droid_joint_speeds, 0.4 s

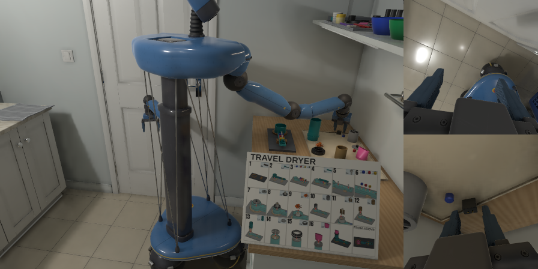R joints 28 53 48 18 -82 138, 735 -482 862, 43 11 -90, -26 97 0, 40. L joints 90 0 110 0 -110 -37, 80 564 710, 0 0 -100, 80 -60 0, 94. Torso joints 559. Base. Camera -923 -1092 1547, 61 67 -42, 74 -67 0

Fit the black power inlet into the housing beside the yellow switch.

[0.00, 0.00, -0.06, 0.00, 0.05, -0.02, 1.00, 0.00, 0.00, 0.00, 0.00, 0.00, 0.00, 0.00, 0.000, 0.000, 0.000, 0.000]
